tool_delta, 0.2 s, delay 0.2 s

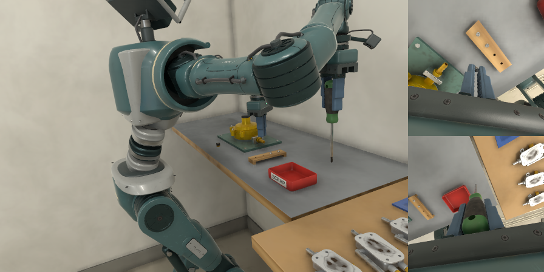R 286 151 652, -1 100 -2, 15 -2 -99, 32. L 173 295 947, 1 100 -1, -57 -1 -82, 7. Base. Camera 380, -3 29 96, 99 11 0

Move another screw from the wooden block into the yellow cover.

R500500500500500500468 L460416475500500490493 B500500500
